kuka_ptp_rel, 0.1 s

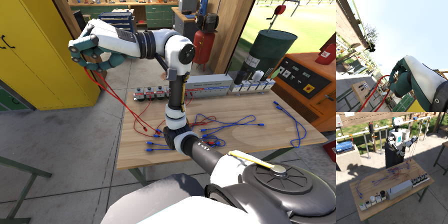R joints 48 -4 127 92 -86 -27, 380 56 506, 15 88 -45, -33 47 82, 0, tips 18 39 107, 19 52 108, 7 45 63, -10 43 56, -22 41 51. Torso joints 395. Base. Head -22 48. Camera 71 -32 635, 61 -25 -75, -37 -93 0

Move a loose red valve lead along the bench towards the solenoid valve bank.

PTP_REL {A1 0.51, A2 1.27, A3 -0.19, A4 -1.47, A5 -0.03, A6 -0.93}
